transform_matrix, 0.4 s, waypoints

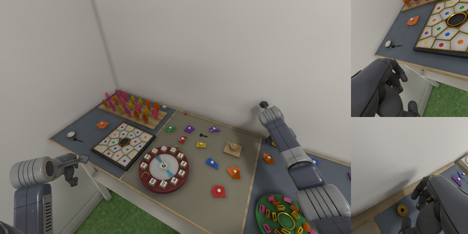R 670 -393 808, 14 0 -99, 17 -98 3, 23, tips 16 21 106, 17 73 107, 6 43 74, -10 40 66, -21 39 59. L 385 413 839, 0 0 -100, -86 -50 0, 25, tips 16 -19 106, 16 -75 107, 6 -44 74, -10 -40 66, -21 -39 60. Base. Camera 117 -13 1413, 74 12 -66, 14 -99 -2
right matrix: 0.975 0.175 0.138 0.670 0.176 -0.984 -0.001 -0.393 0.135 0.025 -0.990 0.808; gripper: 0.023; thumb: 0.016 0.021 0.106; index: 0.017 0.073 0.107; middle: 0.006 0.043 0.074; ring: -0.010 0.040 0.066; little: -0.021 0.039 0.059
left matrix: 0.502 -0.865 -0.002 0.385 -0.865 -0.502 -0.002 0.413 0.001 0.002 -1.000 0.839; gripper: 0.025; thumb: 0.016 -0.019 0.106; index: 0.016 -0.075 0.107; middle: 0.006 -0.044 0.074; ring: -0.010 -0.040 0.066; little: -0.021 -0.039 0.060
base: 0.000 0.000 0.000

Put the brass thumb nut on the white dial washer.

right matrix: 0.976 0.162 0.145 0.675 0.165 -0.986 -0.007 -0.395 0.142 0.030 -0.989 0.779; thumb: 0.017 0.021 0.107; index: 0.017 0.074 0.108; middle: 0.006 0.043 0.075
left matrix: 0.503 -0.865 -0.002 0.384 -0.865 -0.503 -0.002 0.413 0.001 0.002 -1.000 0.839; thumb: 0.016 -0.018 0.107; middle: 0.006 -0.044 0.075; ring: -0.010 -0.040 0.067
